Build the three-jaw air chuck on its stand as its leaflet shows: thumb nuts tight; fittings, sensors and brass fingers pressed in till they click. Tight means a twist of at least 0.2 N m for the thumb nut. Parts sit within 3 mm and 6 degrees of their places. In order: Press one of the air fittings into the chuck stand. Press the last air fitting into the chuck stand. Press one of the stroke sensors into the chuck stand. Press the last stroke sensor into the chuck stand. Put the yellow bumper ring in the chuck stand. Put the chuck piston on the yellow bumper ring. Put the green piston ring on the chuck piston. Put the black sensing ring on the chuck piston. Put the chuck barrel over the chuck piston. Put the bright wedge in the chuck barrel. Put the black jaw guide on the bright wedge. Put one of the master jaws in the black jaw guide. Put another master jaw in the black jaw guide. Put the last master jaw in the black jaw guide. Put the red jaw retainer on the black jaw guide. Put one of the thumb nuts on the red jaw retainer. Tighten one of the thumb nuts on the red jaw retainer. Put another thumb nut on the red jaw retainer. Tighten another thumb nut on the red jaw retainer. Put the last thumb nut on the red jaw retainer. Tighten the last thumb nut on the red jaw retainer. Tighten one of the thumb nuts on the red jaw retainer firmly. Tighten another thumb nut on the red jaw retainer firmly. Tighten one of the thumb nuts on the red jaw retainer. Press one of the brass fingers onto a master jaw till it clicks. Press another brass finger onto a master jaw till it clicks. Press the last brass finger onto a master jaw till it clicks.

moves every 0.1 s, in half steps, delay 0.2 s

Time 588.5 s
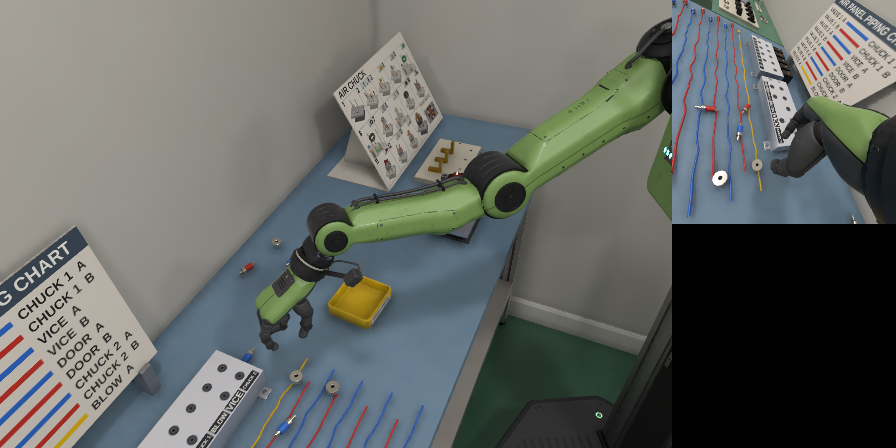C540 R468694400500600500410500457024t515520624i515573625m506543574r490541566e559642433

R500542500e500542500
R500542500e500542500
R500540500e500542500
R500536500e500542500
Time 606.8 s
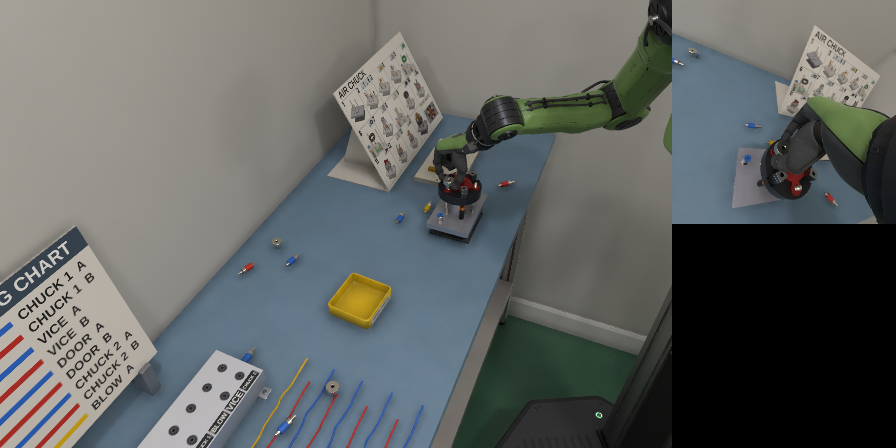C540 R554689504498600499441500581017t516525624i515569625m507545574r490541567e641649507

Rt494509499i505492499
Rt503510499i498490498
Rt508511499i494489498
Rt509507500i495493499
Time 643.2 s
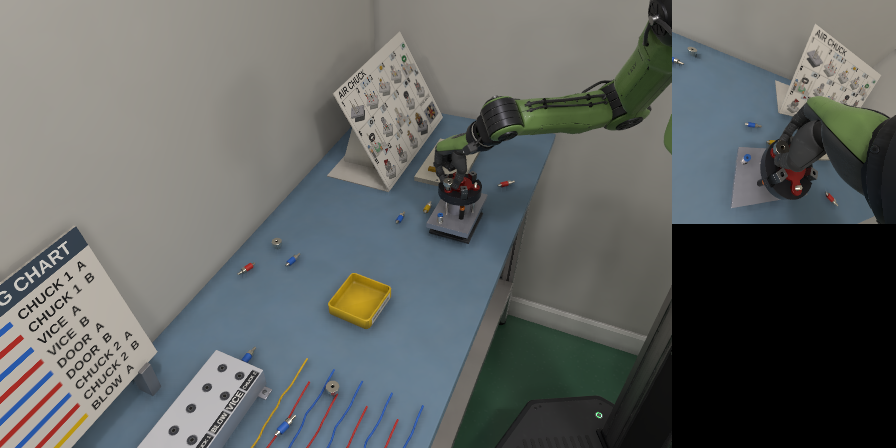C540 R554690504498600498441500581010t514529625i515564625m507545574r490541567e641649507

Rt499497500i500505500
Rt492499500i507502500
Rt486503500i513497500
Rt484507500i515493500
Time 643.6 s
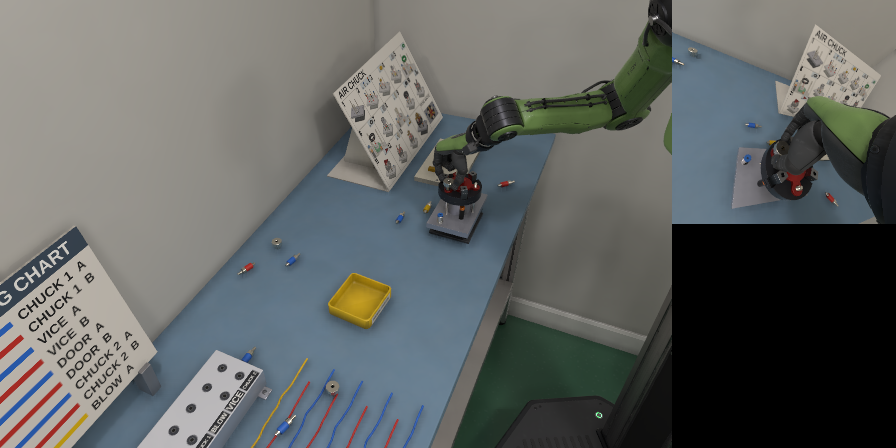C540 R554690504498600498441500581016t516526624i515569625m507545574r490541567e641649507

Rt489508500i510492500
Rt497509500i502492499
Rt505511499i496490498
Rt509511499i494490497
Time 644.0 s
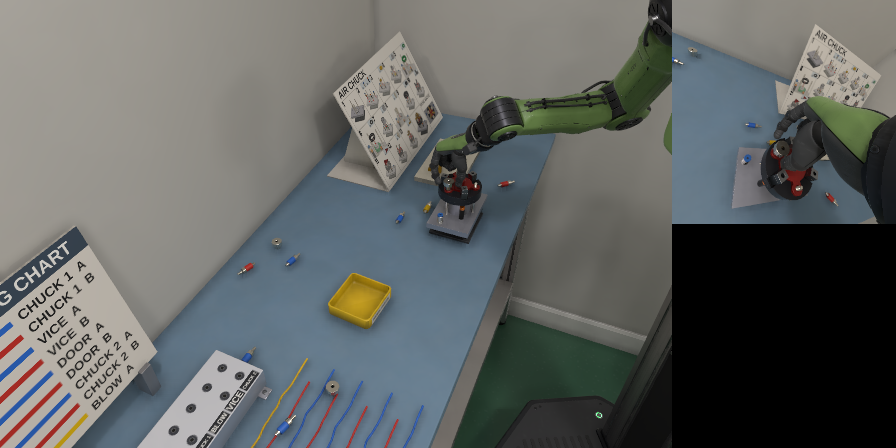C540 R554690504498600498441500581009t500531624i530564625m507545574r490541567e641649507

Rt510507500i496494499
Rt509505500i496495499
Rt510505499i495496498
Rt511505498i495496497
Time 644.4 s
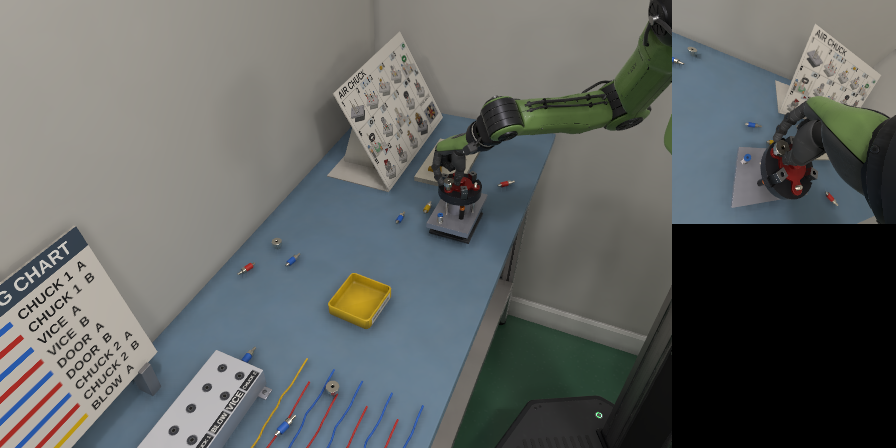C540 R554690504498600498441500581001t501536624i528558624m507545574r490541567e641649507

Rt512506498i494495497
Rt512507498i494495498
Rt512508497i494494498
Rt510510497i495493498
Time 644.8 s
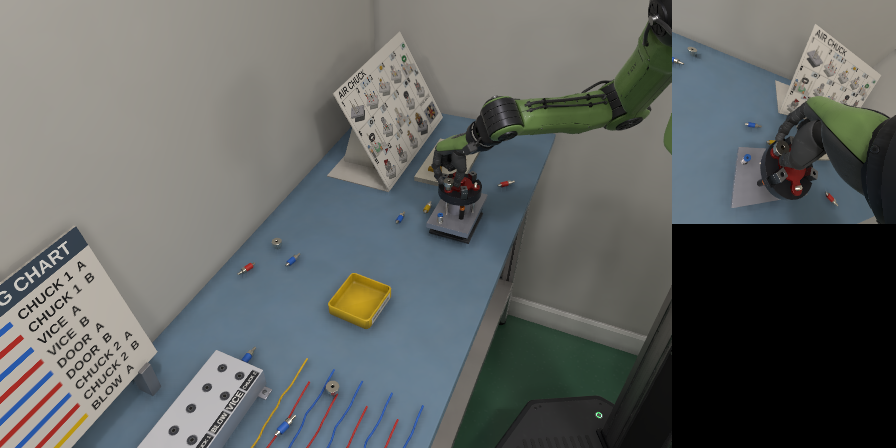C540 R554690504498600498441500581006t506532624i524561624m507545574r490541567e641649507

Rt509510497
Rt504499500i497503500
Rt503496499i499506500
Rt501496499i499506500
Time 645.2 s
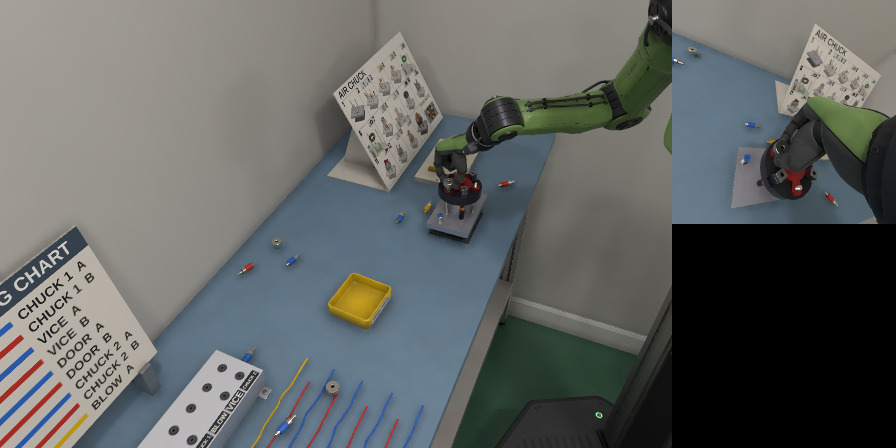C540 R554690504498600498441500581010t514529624i516563625m507545574r490541567e641649507

Rt495498500i504504500
Rt488501500i511499500
Rt484506500i515495500
Rt486508500i513493500
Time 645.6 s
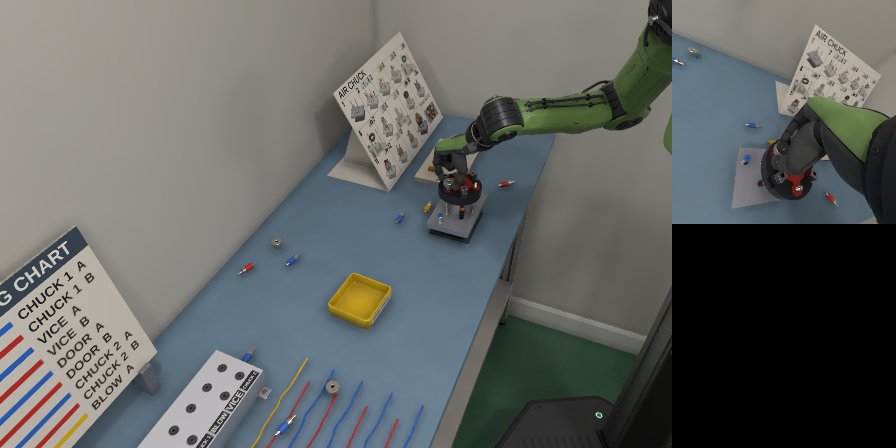C540 R554690504498600498441500581017t515525624i515569625m507545574r490541567e641649507

Rt494509500i505492500
Rt503510500i498490499
Rt508511499i494489498
Rt510507500i495493498
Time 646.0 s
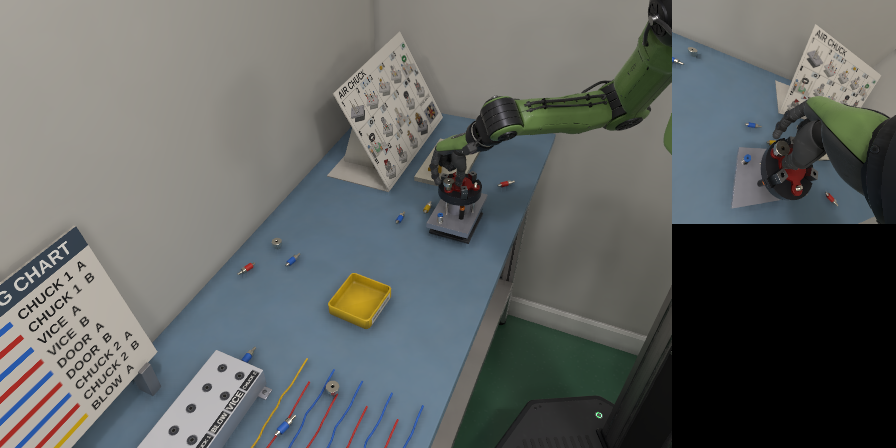C540 R554690504498600498441500581005t499533624i531561625m507545574r490541567e641649507

hold
Rt510505499i496496498
Rt510506498i495496497
Rt511506498i494496498
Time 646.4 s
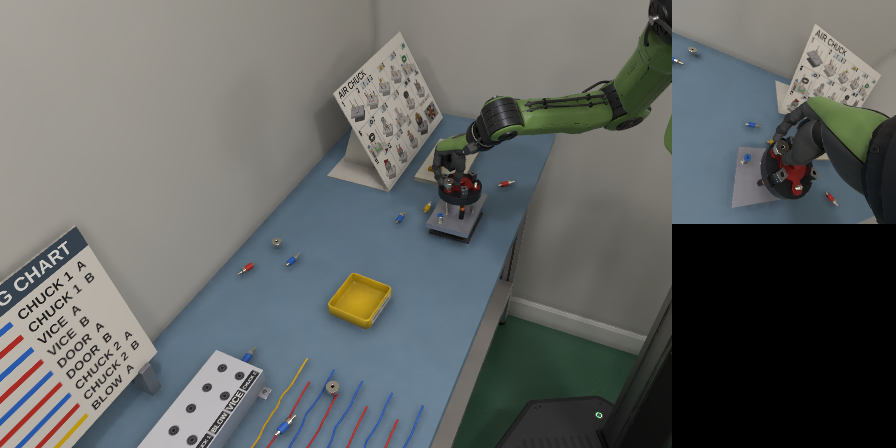C540 R554690504498600498441500581002t502535625i527558625m507545574r490541567e641649507

Rt511507498i493495498
Rt512508498i494494498
Rt511509497i494493497
Rt510510497
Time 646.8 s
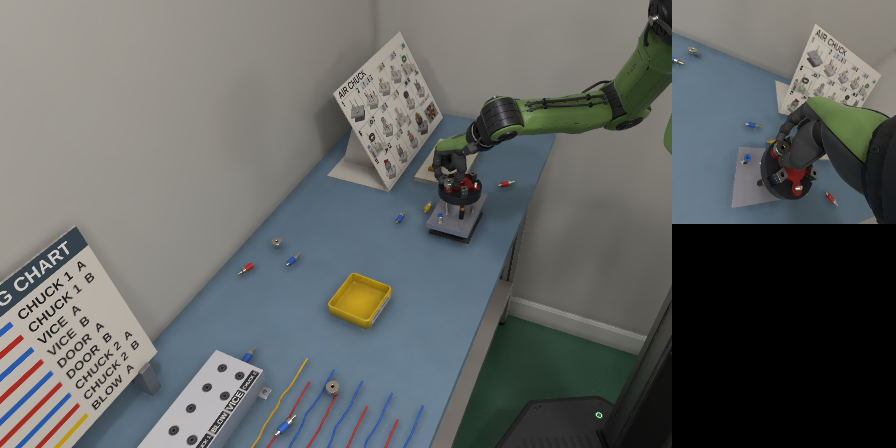C540 R554690504498600498441500581007t507531624i522562625m507545574r490541567e641649507

Rt505500499i497502500
Rt503497499i499505500
Rt502496499i499506500
Rt498497500i502505500
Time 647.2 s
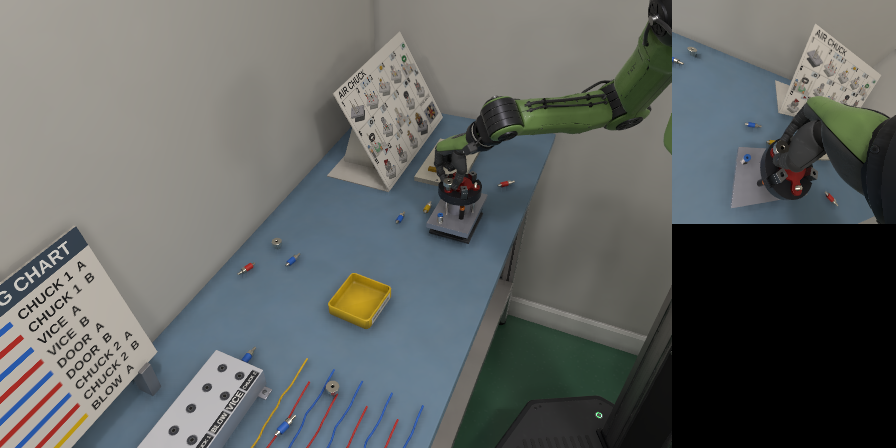C540 R554690504498600498441500581011t515529625i515564625m507545574r490541567e641649507

Rt491500500i508501500
Rt485504500i514496500
Rt484508500i514493500
Rt491508500i509492500
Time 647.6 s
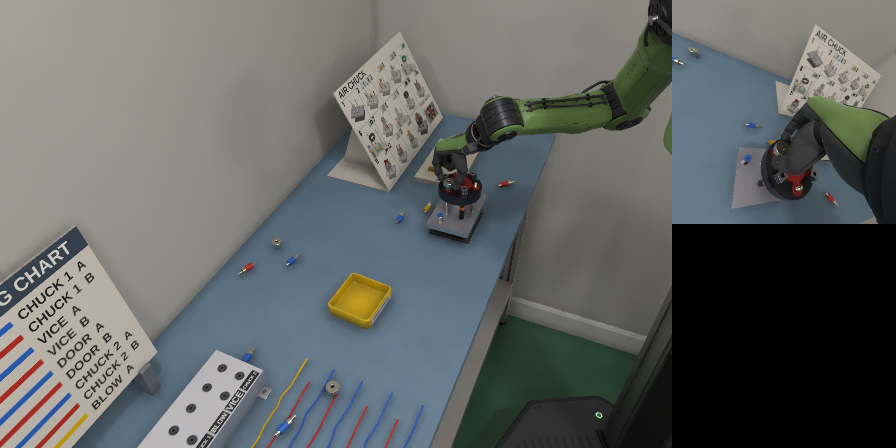C540 R554690504498600498441500581017t511525624i520569625m507545574r490541567e641649507

Rt500509500i501491499
Rt507511499i496490498
Rt508510499i494490498
Rt509507500i496495499
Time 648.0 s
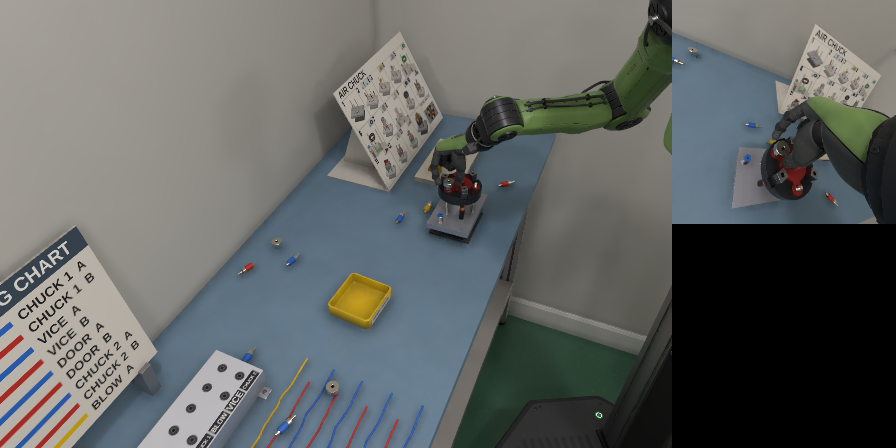C540 R554690504498600498441500581004t499533624i531561625m507545574r490541567e641649507

Rt509505499i495496498
Rt510505499i495496498
Rt511506498i494496497
Rt511507498i494496498
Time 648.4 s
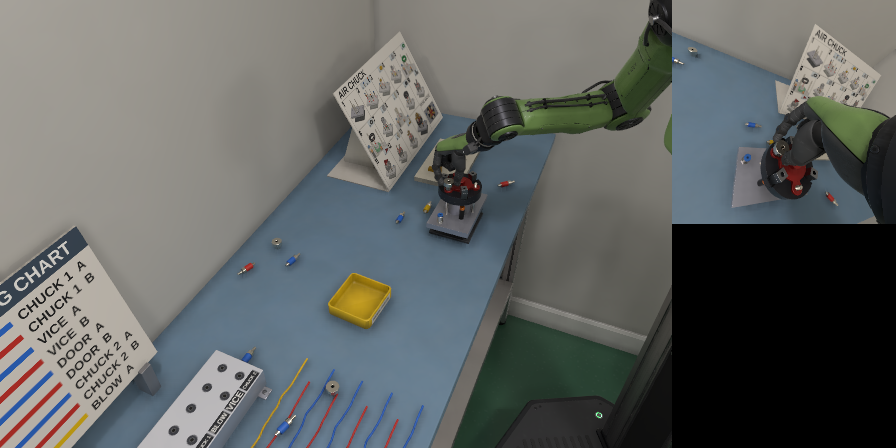C540 R554690504498600498441500581002t502534624i527558625m507545574r490541567e641649507

Rt512508497i494495497
Rt511509497i494494498
Rt511510497
hold
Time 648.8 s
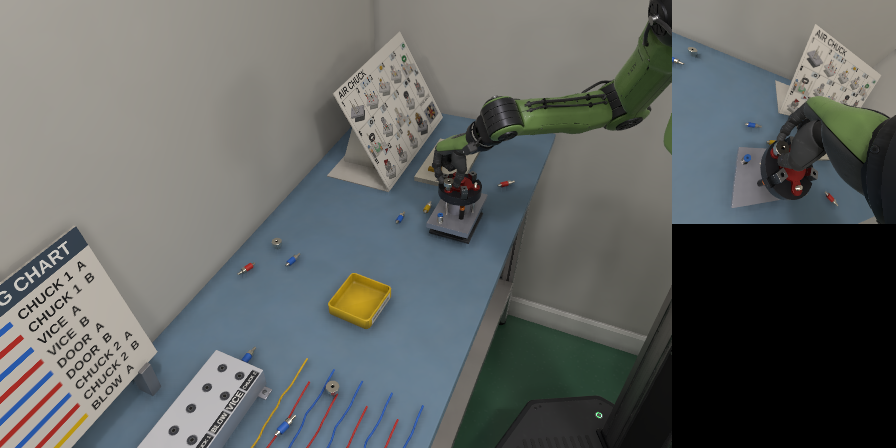C540 R554690504498600498441500581008t508530624i521562625m507545574r490541567e641649507

Rt504499500i498504500
R498500499t503496499i498506500
Rt501496500i499506500
Rt494498500i505503500
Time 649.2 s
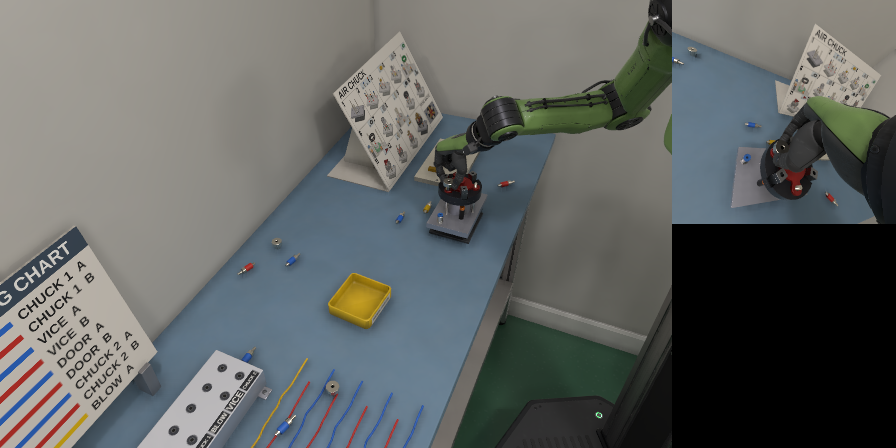C540 R554690504498600498441500581012t515528624i516565625m507545574r490541567e641649507

Rt487502500i512498500
Rt483506500i515494500
Rt488508500i512492500
Rt496509500i504492500
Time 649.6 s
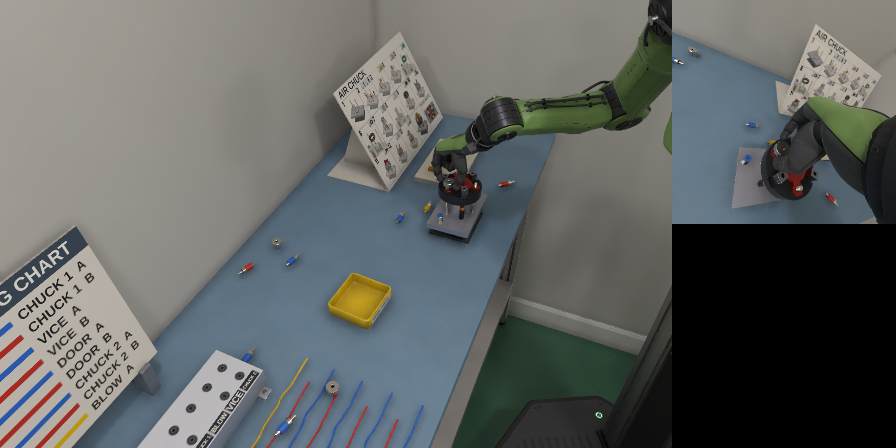C540 R554690504498600498441500581015t507526624i523568625m507545574r490541567e641649507

Rt504510499i497490498
Rt508511499i494490498
Rt509507499i495493498
Rt509506499i496495498
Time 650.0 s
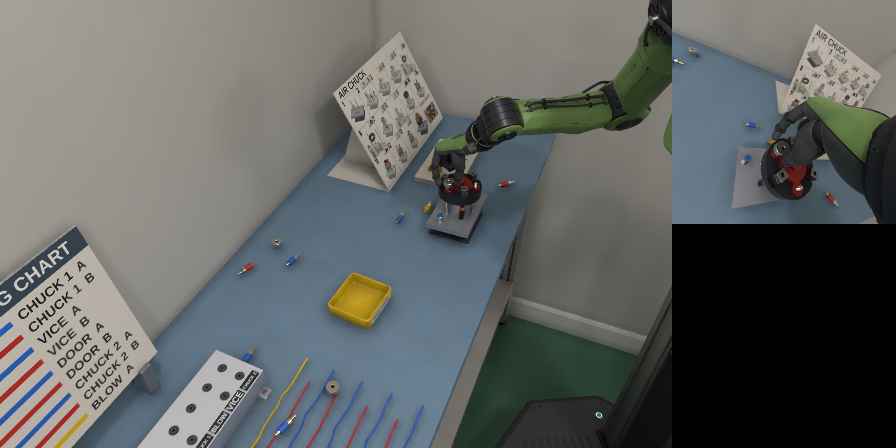C540 R554690504498600498441500581001t500535624i529558624m507545574r490541567e641649507

Rt509506499i495496498
Rt510506499i495496498
Rt512506498i494496498
Rt513507498i494495498
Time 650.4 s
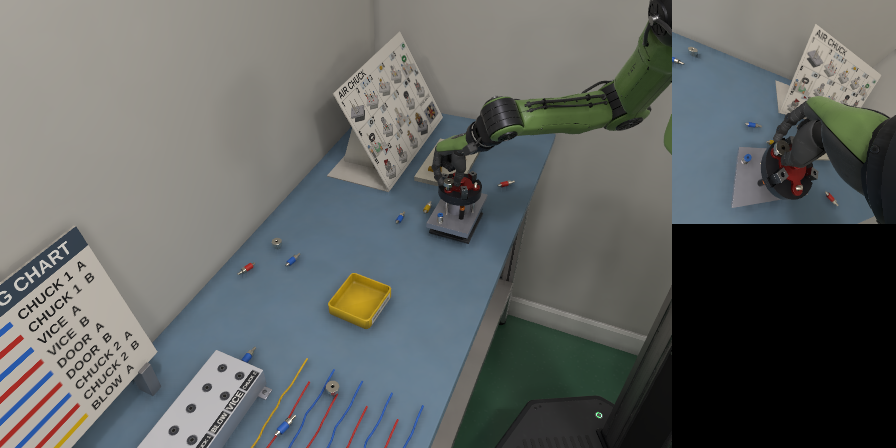C540 R554690504498600498441500581003t502534624i527559625m507545574r490541567e641649507

Rt512508497i493495497
Rt511509497
Rt510510497
Rt506500500i497503501
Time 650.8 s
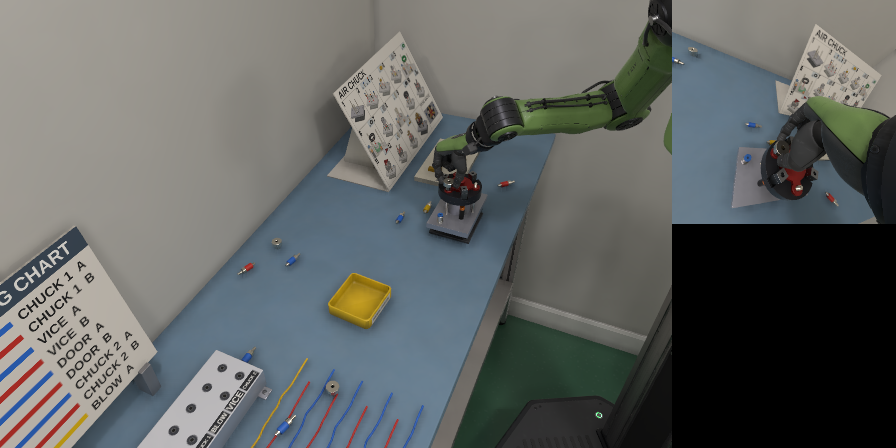C540 R554690504498600498441500581009t509530624i520563625m507545574r490541567e641649507

Rt505497500i498506501
Rt503496500
Rt497497500i502504500
Rt489500500i509500500
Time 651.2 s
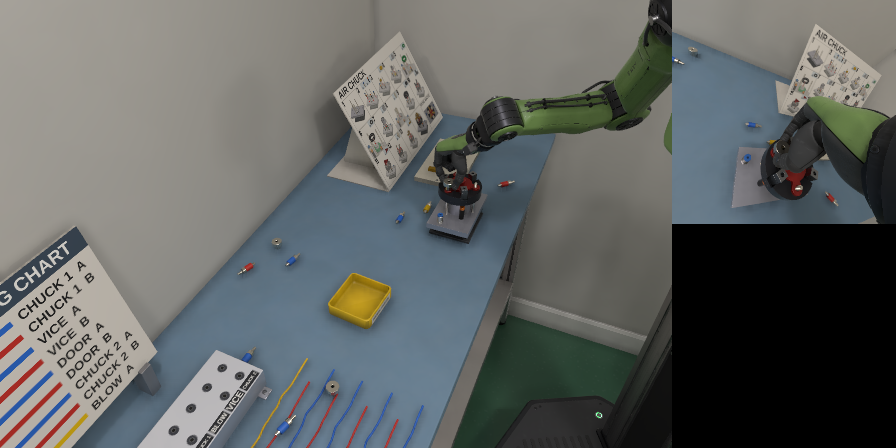C540 R554690504498600498441500581012t515528624i515566625m507545574r490541567e641649507

Rt484505500i514496500
Rt485508500i514493500
Rt493509500i508492499
Rt501509499i500491498
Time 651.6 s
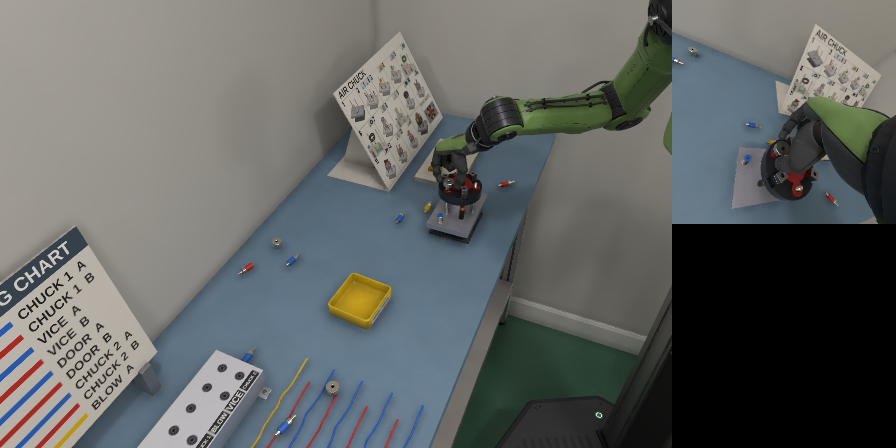C540 R554690504498600498441500581015t507526625i523568626m507545574r490541567e641649507

Rt508511499i495489498
Rt509507499i494492498
Rt509506500
Rt509506499i495495498
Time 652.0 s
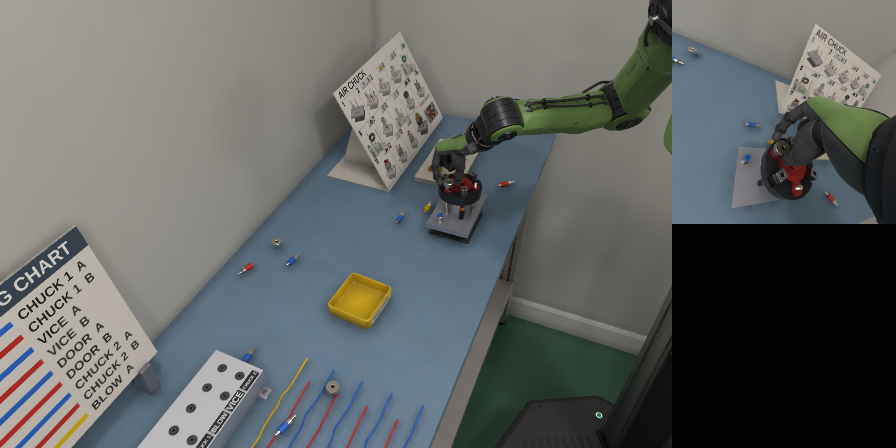C540 R554690504498600498441500581001t500535624i529558624m507545574r490541567e641649507

Rt510506499i495496498
Rt511506498i494496497
Rt512506498i494496498
Rt513507498i494495498
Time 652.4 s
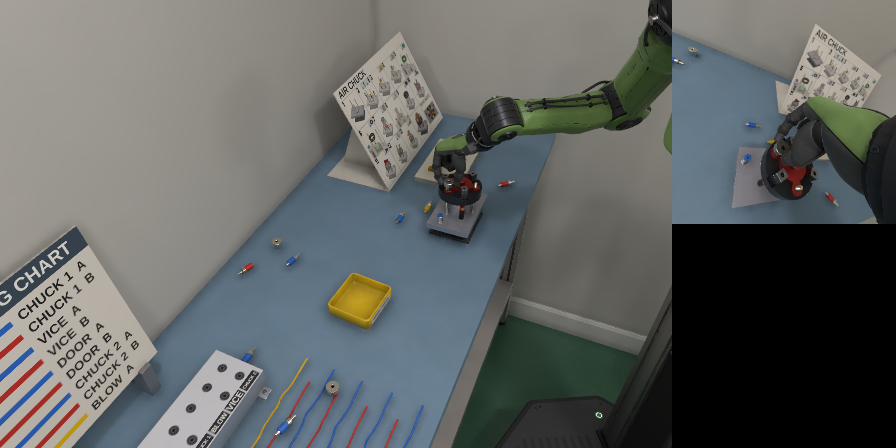C540 R554690504498600498441500581004t503533624i525560625m507545574r490541567e641649507

Rt513508498i494494498
hold
Rt508500500i497502500
Rt506498499i498504500
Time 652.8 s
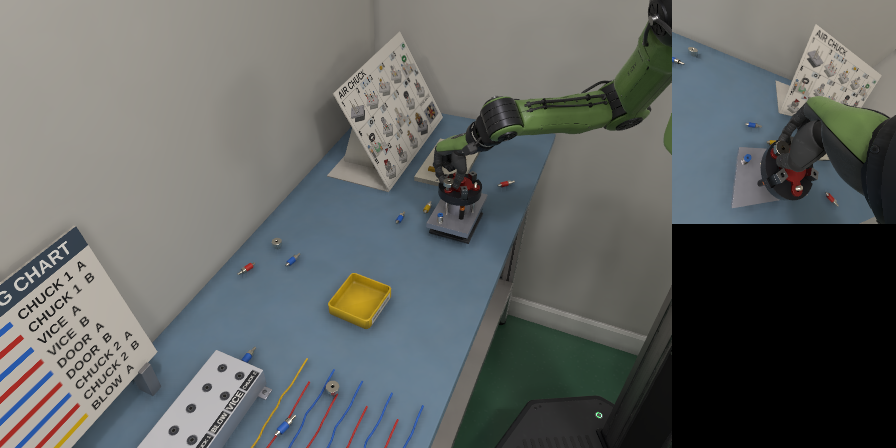C540 R554690504498600498441500581010t511530625i516563625m507545574r490541567e641649507

Rt505496499i498506500
Rt500497500i500505500
Rt493499500i507502500
Rt486503500i513497500
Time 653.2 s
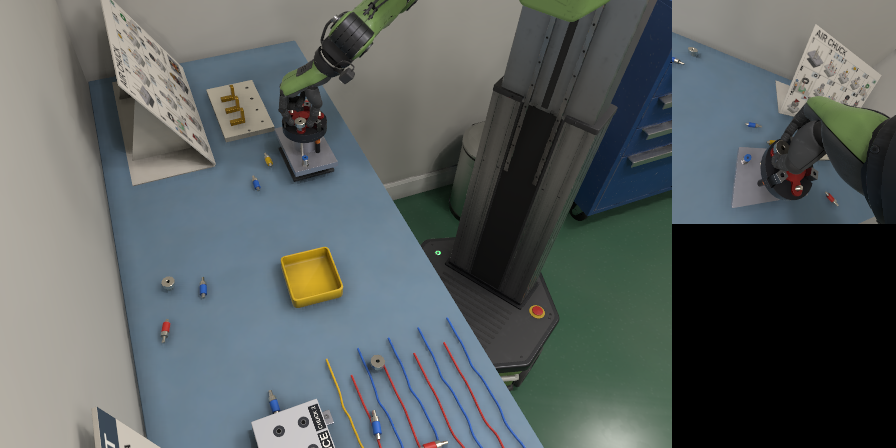C549 R477693491500600497400500509015t516526624i515568625m507545574r490541567e532653558

Rt484507500i515493500
Rt489508500i510492500
Rt497509500i502492499
Rt505511499i496490498
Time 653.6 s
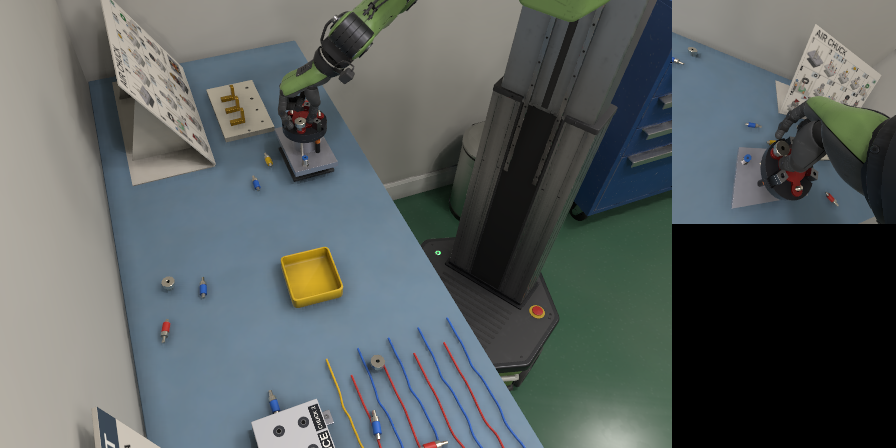C549 R477693491500600497400500509011t501529624i529565625m507545574r490541567e532653558

Rt508511499i494490498
Rt509507500i496494499
Rt509505499i496495498
Rt510505499i496496498
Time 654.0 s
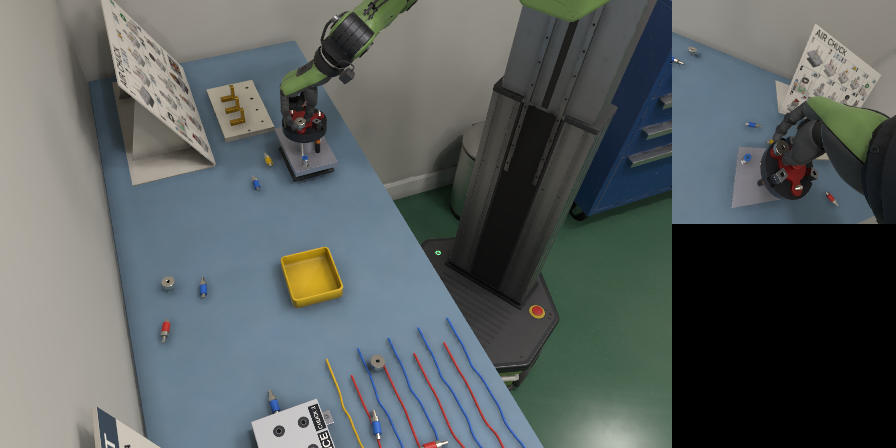C549 R477693491500600497400500509001t501535624i528558625m507545574r490541567e532653558

Rt511505498i495496497
Rt512506498i494496497
Rt513506498i493496498
Rt513507498i493495498
